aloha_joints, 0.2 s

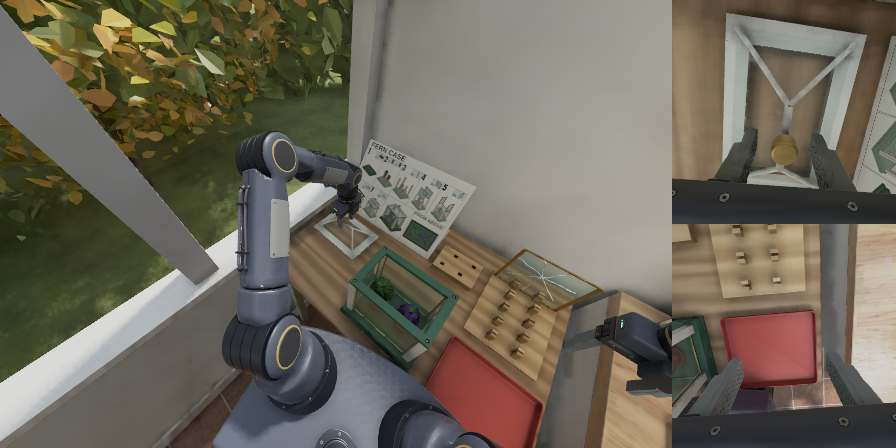R joints -4 -9 -14 112 -22 74 10, 311 -341 284, 0 1 -100, -25 -97 0, 80. L joints 12 46 8 82 -32 54 -92, 549 272 79, 1 0 -100, 97 -25 1, 50. Torso joints 531. Base. Camera 40 37 739, 56 31 -77, 48 -88 0
[0.206, 0.803, 0.134, 1.431, -0.557, 0.939, -1.602, 0.46, -0.065, -0.148, -0.244, 1.953, -0.391, 1.289, 0.175, 0.73, 0.531, 0.000, 0.000, 0.000]

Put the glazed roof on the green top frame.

[0.206, 0.803, 0.134, 1.431, -0.557, 0.939, -1.601, 0.09, -0.065, -0.148, -0.244, 1.953, -0.391, 1.289, 0.175, 0.73, 0.531, 0.000, 0.000, 0.001]
